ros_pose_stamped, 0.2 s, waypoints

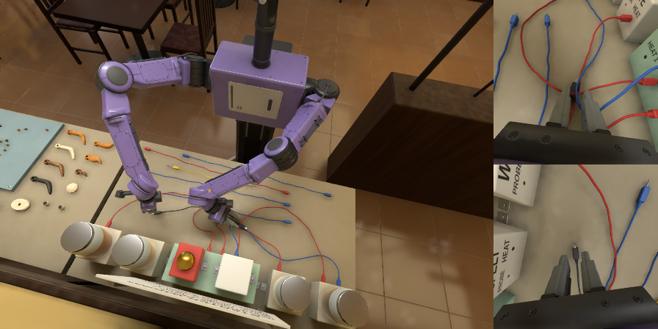R 539 -320 79, 8 -15 -98, -89 -46 0, 21. L 512 26 46, 12 70 -70, 99 -17 0, 21. Base. Camera 745 72 993, -47 -6 -88, -21 98 5
right_pose: {position: {x: 0.5393, y: -0.3196, z: 0.0794}, orientation: {x: 0.850, y: -0.520, z: 0.076, w: 0.044}}
right_gripper: {position: 0.0209}
left_pose: {position: {x: 0.5122, y: 0.0258, z: 0.0459}, orientation: {x: -0.706, y: -0.595, z: -0.295, w: 0.246}}
left_gripper: {position: 0.0210}
base: {forward: 0.0000, left: 0.0000, turn_left: 0.000}

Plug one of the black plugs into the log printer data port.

right_pose: {position: {x: 0.5393, y: -0.3192, z: 0.0792}, orientation: {x: 0.850, y: -0.520, z: 0.076, w: 0.044}}
left_pose: {position: {x: 0.5037, y: 0.0209, z: 0.0257}, orientation: {x: -0.748, y: -0.543, z: -0.310, w: 0.224}}
left_gripper: {position: 0.0209}
